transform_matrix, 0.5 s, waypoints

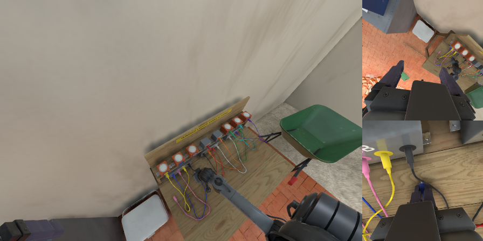R 339 -268 18, 29 -1 -96, -4 -100 0, 12. L 322 210 653, 1 0 -100, 38 -92 0, 94. Base. Camera 221 -44 956, 50 -36 -79, -58 -81 0
right matrix: 0.957 -0.045 0.287 0.339 -0.043 -0.999 -0.014 -0.268 0.288 0.001 -0.958 0.018; gripper: 0.012
left matrix: 0.924 0.382 0.005 0.322 0.382 -0.924 -0.003 0.210 0.004 0.004 -1.000 0.653; gripper: 0.094
base: 0.000 0.000 0.000

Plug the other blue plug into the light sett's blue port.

right matrix: 0.957 -0.045 0.287 0.332 -0.042 -0.999 -0.014 -0.239 0.287 0.001 -0.958 0.096; gripper: 0.000
left matrix: 0.924 0.382 0.005 0.321 0.382 -0.924 -0.003 0.210 0.003 0.004 -1.000 0.653
